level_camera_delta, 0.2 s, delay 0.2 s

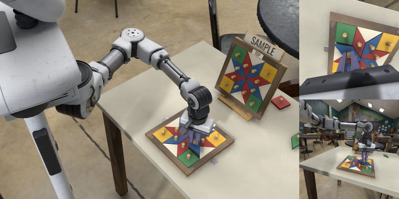R 149 1058 822, 0 100 0, -89 0 45, 11. Base. Camera 1921, -1 71 70, 100 2 0

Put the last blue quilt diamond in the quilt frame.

R501515499500500500489 B500500500
